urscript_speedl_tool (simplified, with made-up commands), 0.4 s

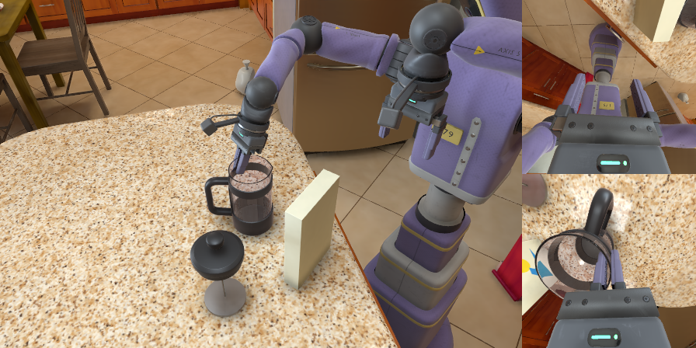R -68 592 662, -31 93 -21, -54 0 84, 6. L 217 398 500, 0 100 0, -69 0 73, 68. Camera 736, -2 68 73, 100 3 0

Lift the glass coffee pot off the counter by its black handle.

right: speedl(in_tool([-0.062, 0.010, -0.025, 0.27, -0.02, -0.65]), a=5)
right: rq_move(255)
left: speedl(in_tool([0.000, 0.000, 0.000, 0.00, 0.00, 0.00]), a=5)
left: rq_move(0)
